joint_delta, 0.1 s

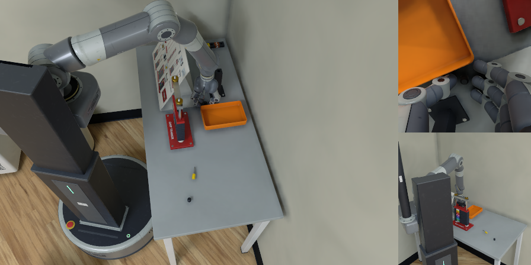R joints 64 70 17 84 -41 36 -123, 421 -471 764, 0 0 -100, 12 99 0, 26, tips 0 -26 176, 30 24 178, 0 23 178, -30 23 178. Torso joints 874. Base. Camera -561 -576 1981, 54 7 -84, 17 -99 3

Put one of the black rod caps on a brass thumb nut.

R500500500500500499501492t500505500i500495500m500495500r500496500 B500500500
